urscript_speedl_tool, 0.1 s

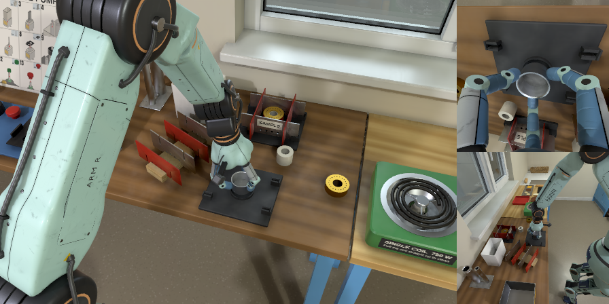R 16 750 610, 21 98 -1, -67 15 73, 44, tips 0 -29 147, 26 16 146, -27 16 146. Base. Camera 1624, -1 73 68, 100 2 0

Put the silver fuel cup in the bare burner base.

speedl(in_tool([0.001, 0.006, 0.034, 0.00, 0.00, 0.00]), a=5)
rq_move(202)
set_thumb([0.000, 0.000, 0.000])
set_index([0.000, 0.000, 0.000])
set_middle([0.000, 0.000, 0.000])
set_base([0.000, 0.000, 0.00])
